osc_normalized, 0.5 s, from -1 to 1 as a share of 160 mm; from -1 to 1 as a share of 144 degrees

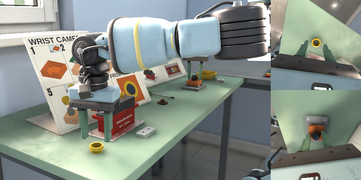R 489 28 55, 0 1 -100, 86 52 0, 36. L 289 715 45, -1 0 -100, 87 49 0, 50. Base. Camera -238 1078 330, 70 -66 -26, -68 -73 0

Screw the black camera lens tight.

[0.000, -0.002, -0.002, 0.001, -0.005, 0.417, 0.35, 0.000, 0.000, 0.000, 0.000, 0.000, 0.000, 0.08, 0.000, 0.000, 0.000]
